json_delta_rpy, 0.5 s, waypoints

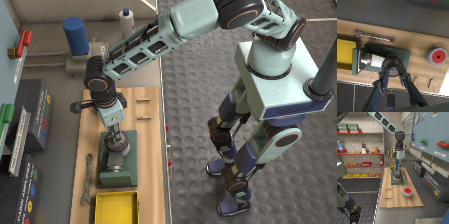R 544 129 118, -1 0 -100, 31 -95 0, 27. Base. Camera 480 681 1010, -10 -56 -82, -98 18 0

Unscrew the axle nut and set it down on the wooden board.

{"arm": {"position": {"x": -1.1, "y": -0.4, "z": -0.4}, "rotation": {"roll": -0.1, "pitch": -0.1, "yaw": -11.5}, "grip": 0.00}}
